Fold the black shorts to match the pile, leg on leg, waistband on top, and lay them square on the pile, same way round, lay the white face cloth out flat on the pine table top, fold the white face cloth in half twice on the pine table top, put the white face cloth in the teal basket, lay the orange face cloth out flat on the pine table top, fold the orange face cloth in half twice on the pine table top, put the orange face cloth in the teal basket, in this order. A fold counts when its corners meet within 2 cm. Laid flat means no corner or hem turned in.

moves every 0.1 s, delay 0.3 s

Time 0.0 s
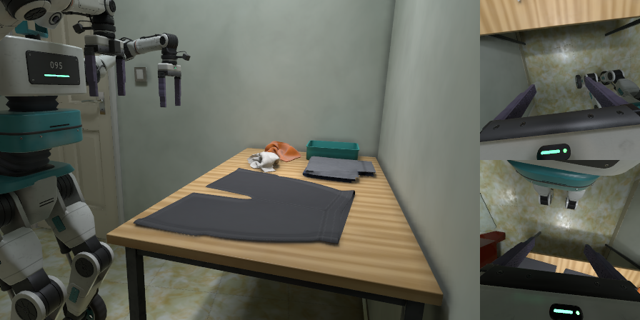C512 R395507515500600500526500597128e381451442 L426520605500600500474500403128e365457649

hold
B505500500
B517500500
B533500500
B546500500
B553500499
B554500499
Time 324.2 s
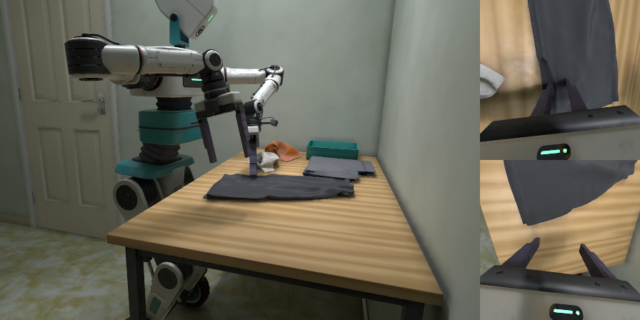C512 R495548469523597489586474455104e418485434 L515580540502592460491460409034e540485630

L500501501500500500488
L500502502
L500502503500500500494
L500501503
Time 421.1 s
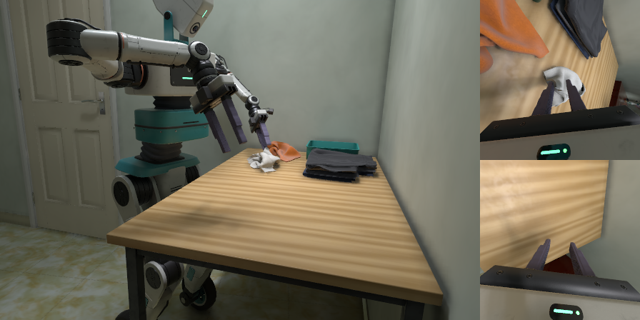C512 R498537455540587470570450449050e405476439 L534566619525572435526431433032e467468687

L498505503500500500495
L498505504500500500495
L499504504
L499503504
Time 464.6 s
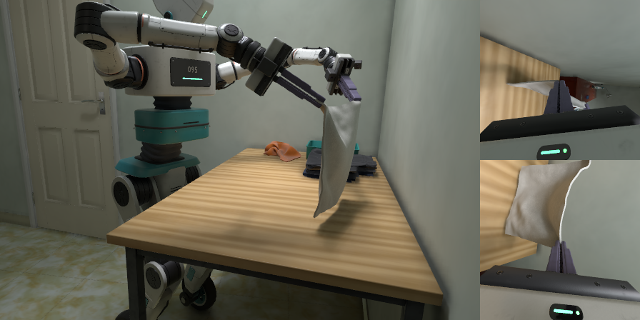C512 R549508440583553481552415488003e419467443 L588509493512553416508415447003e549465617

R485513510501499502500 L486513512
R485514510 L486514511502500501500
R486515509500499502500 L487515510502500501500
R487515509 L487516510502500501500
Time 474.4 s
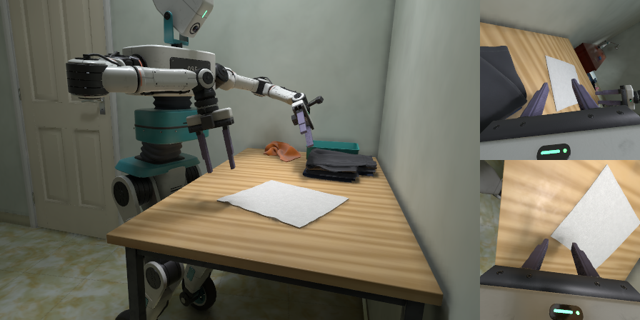C512 R488559483522597496596477485060e414495439 L564546545493548413449423462060e528497668

L471505465503526487500e524509457
L473503469504526486500e523502455
L475502473505526485500e521496454
L479502477506526484500e519489453
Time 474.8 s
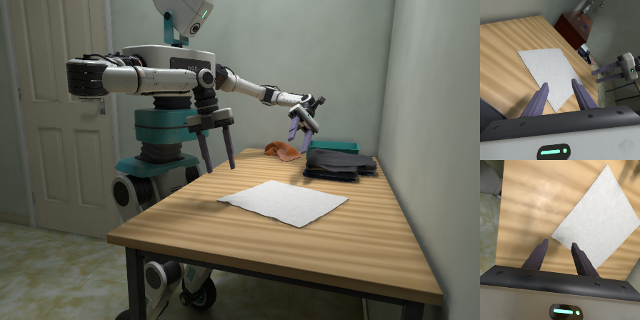C512 R488559483522597496596477485060e414495439 L551549529468553421426434485060e538508652

L483501481507525483500e516484454
L488499485508523482500e513480455
L493498489508522482500e510476457
L498496493509521482500e507472460
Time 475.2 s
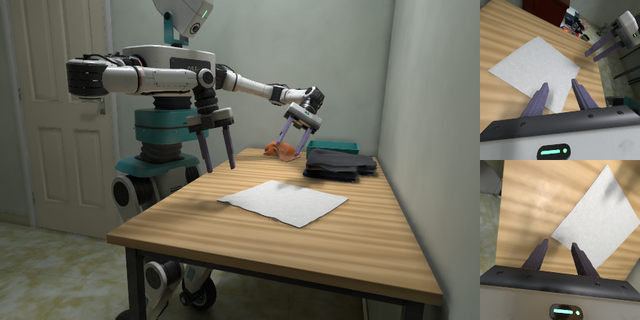C512 R488559483522597496596477485060e414495439 L541550518455567442413453514060e547507631

L503495495509519482500e503473465
L506492497509516482500e501471466
L509490499510514483500e499472470
L511489500509513484500e497475472
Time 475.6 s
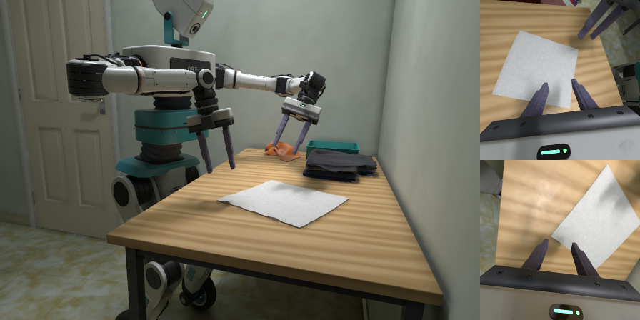C512 R488560483522597496596477485060e414495439 L539549513460585466412474539060e551496612

L512487500508511485500e495474476
L512488501508509486500e494475480
L511487501508507488500
L510486501506506490500
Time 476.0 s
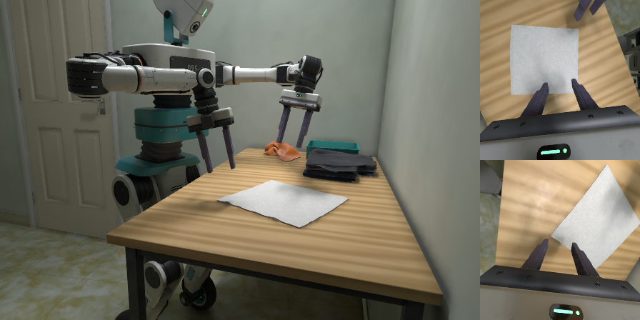C512 R488559483522597496596477485060e414494439 L543544513478596485417490555060e551485599

L509490502505505491500
R500500500 L507491501504504493500
L504494501503502496500e497491495
L503497500501501498500e498493498
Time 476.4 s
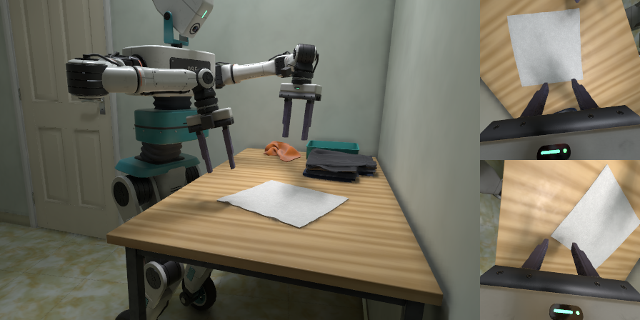C512 R488559483522597496596477485060e414495439 L548539513494600496423498563060e548476591

L501499500
hold
hold
hold
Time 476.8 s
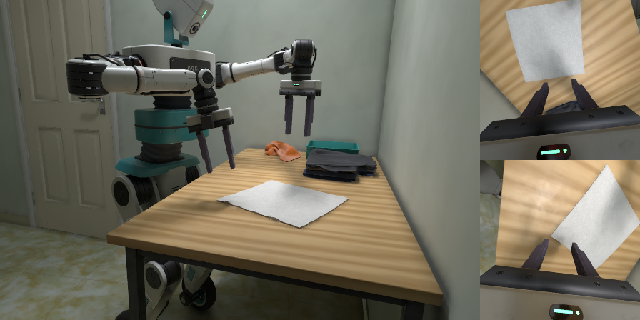C512 R488559483522597496596477485060e414495439 L549536514500600500425500566060e547472589

R504500498500501501500 L501502498
R509500496501503502504 L502505497500500500504
R515501494501506502500 L503510495
R519502492501508503509 L504513494500500500508
R522503489501510504500 L505517493
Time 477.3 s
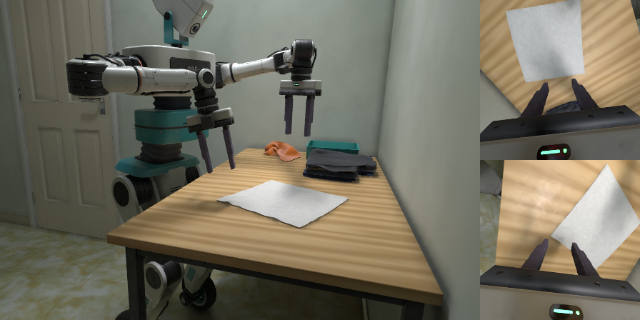C512 R489559483522598496596478484060e415495440 L549536513500600500425500566060e547472589

R524504488501511504510 L506520492500500500504
R524505488501512503500 L505523491
R523507489502512504504 L504524493500500499505
R521508490502512504500 L503525494
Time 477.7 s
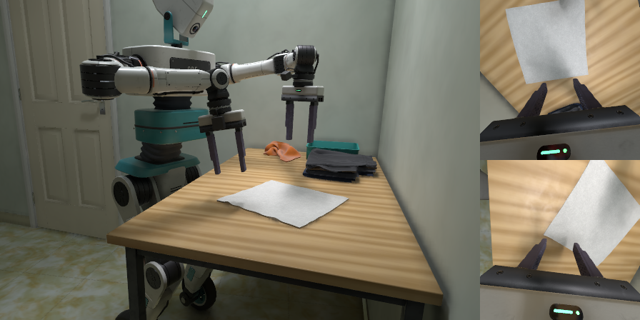C512 R496560479516599496595483473069e422495441 L551542511500600500424500566068e546475586

R521509490501512504503 L502526495500500500503
R519510490501512504500 L502528498e499511496
R518512490501511503500 L501530499
R516517491501509502500 L500532499
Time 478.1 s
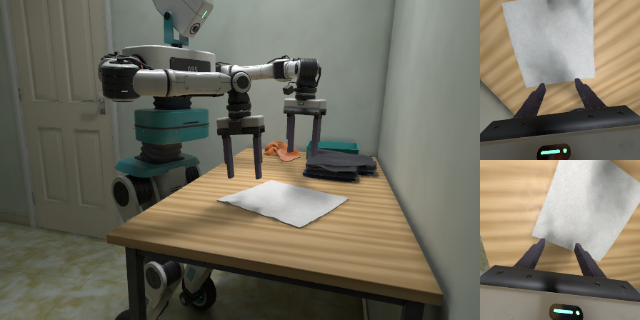C512 R507563474509600497589490456077e432496445 L553552508500600500425500566077e546481582

R515522492501507502500 L500534499
R512522492501506502500 L501531500
R509520494501505501500 L500526500
R506516496501504500500 L500519500
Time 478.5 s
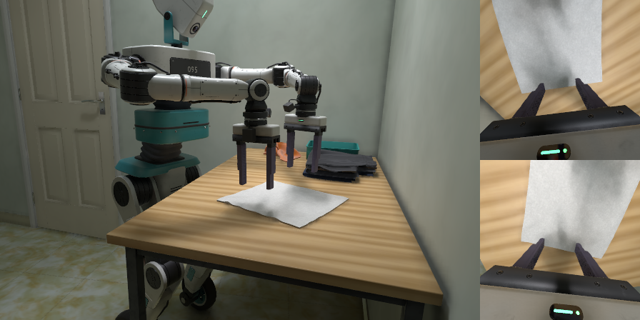C512 R514569470503600498581497441080e441499449 L553566507500600501425499566080e545487580

R504511498500502500500 L500513500
R502505499500501500500 L500506500
hold
L500500500
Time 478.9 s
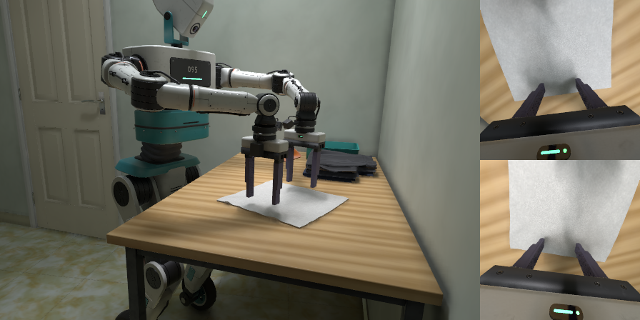C512 R519577467500600500576500435080e445503453 L553577507500600500425499566080e544494579

hold
R500501500
R500503500 L500503500
R500506500 L500506500
R500508500 L500508500
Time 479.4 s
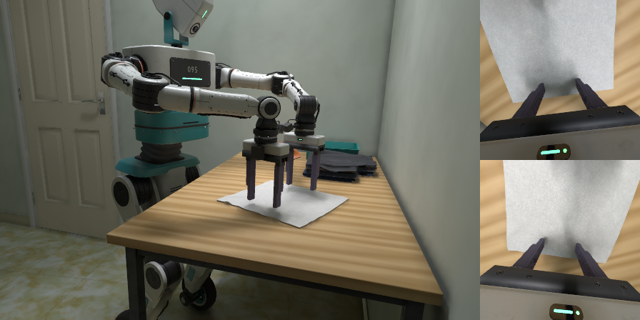C512 R519579467500600500576500434080e446503453 L553579507500600500425500566080e544494579

R500507500 L500508500e499500499
R500504500
hold
hold
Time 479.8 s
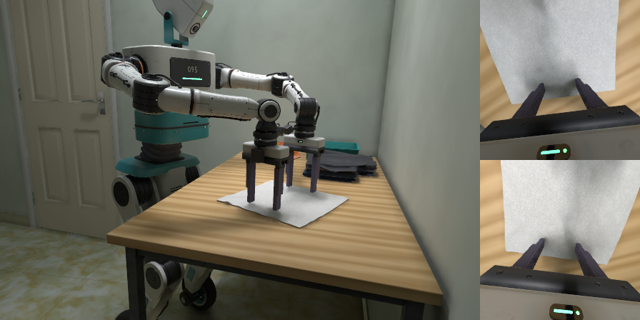C512 R519581467500600500576500434080e446504454 L554581507500600500425500566080e544496579

hold
L500501500
R500501500 L500502500
R500502500 L500504500
L500504500
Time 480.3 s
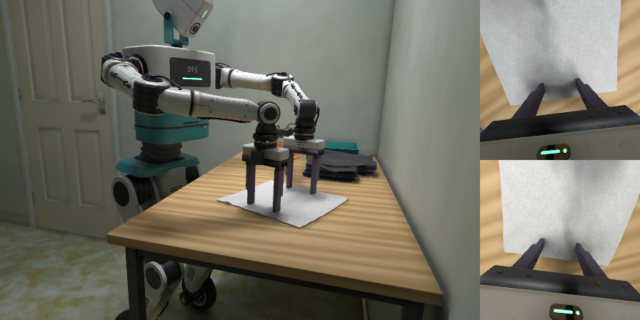C512 R519582467500600500576500434080e446505454 L554582507500600500425500566080e544495579

R500501500 L500504500
R500502500
hold
hold
R500502500500500500492 L500503500500500500492
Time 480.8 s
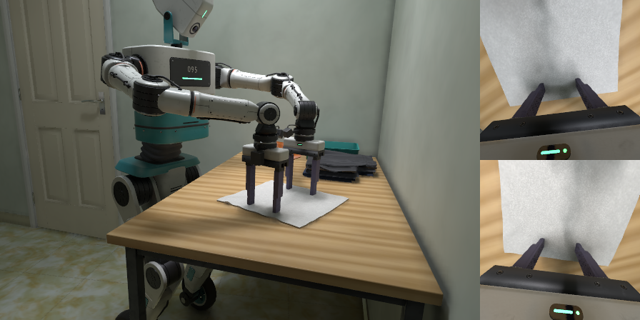C512 R519583467500600500576500434080e446505454 L554583507500600500425500566080e544496578

hold
hold
hold
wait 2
R500503499500500500494 L500504501500500500493
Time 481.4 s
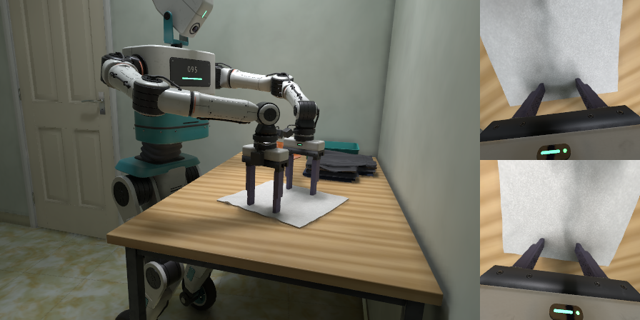C512 R519583467500600500576500434075e446505454 L554583507500600500425500566075e543496578

hold
R500502499 L500503501
hold
R500502499500500500493 L500504501500500500494
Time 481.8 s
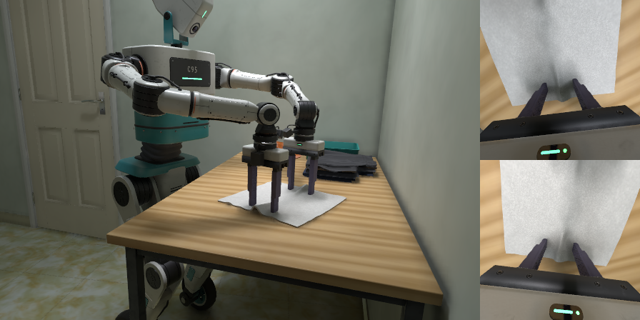C512 R519583467500600500576500435066e446505454 L553583507500600500425500566066e544496579

hold
R500503500
hold
R500503500500500501493 L500504501501500500493
hold
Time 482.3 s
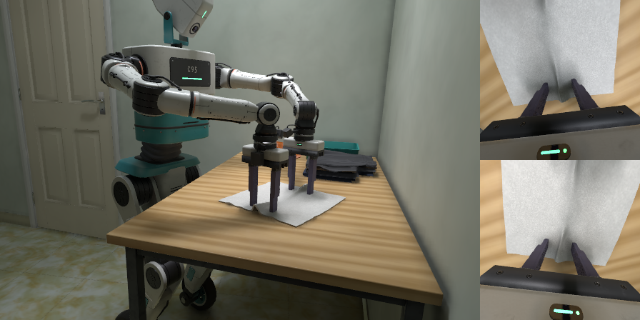C512 R519583467500600500576500435060e446505454 L553583507500600500425501566060e544496579

R500502499500500500500
R500503499
R500503499500500500493 L500504500500500500493
hold
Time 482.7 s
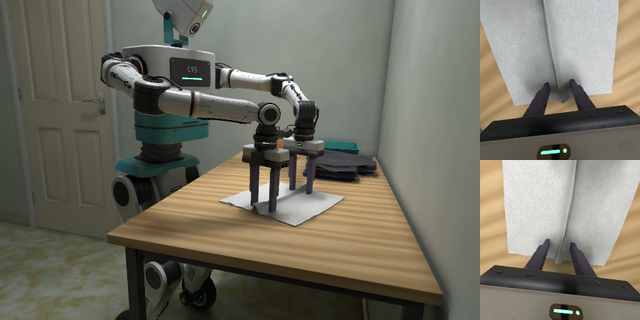C512 R519583467500600500576500435053e446505454 L553583507500600500425500566053e543496578

hold
hold
R500503500500500500493 L500504501500500500493
hold
hold
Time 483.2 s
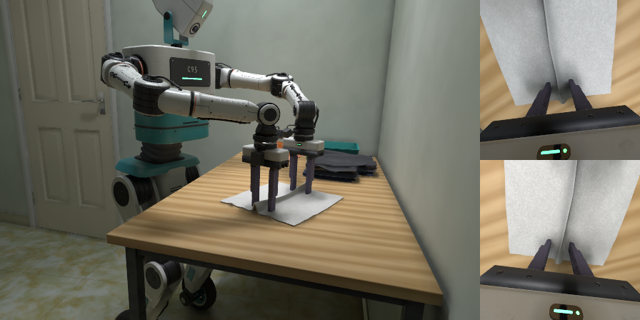C512 R519583467500600500576500435046e446505454 L553583507500600500424500566046e544496578

hold
R500503499500500500493 L501504501500500501493
hold
hold
